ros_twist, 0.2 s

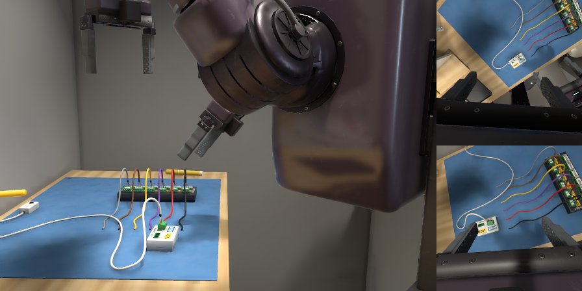R 417 1 165, 46 40 -80, 50 -85 -14, 110. L 448 151 339, 0 0 -100, 0 -100 0, 110. Base. Camera -215 582 334, 68 -71 -18, -72 -70 1

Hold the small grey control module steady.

right_twist: {linear: {x: -0.023, y: 0.036, z: -0.019}, angular: {x: -0.19, y: -0.24, z: 0.19}}
right_gripper: {position: 0.110}
left_twist: {linear: {x: 0.000, y: 0.002, z: 0.000}, angular: {x: 0.00, y: 0.00, z: 0.00}}
left_gripper: {position: 0.110}
cmd_vel: {linear: {x: 0.000, y: 0.000}, angular: {z: 0.00}}
